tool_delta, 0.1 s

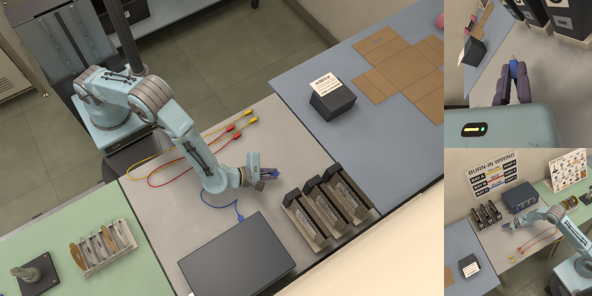R 133 1056 430, 95 27 15, 0 48 -88, 11. Base. Camera 1981, -3 89 45, 100 3 0

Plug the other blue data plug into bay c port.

R505499499499508516489
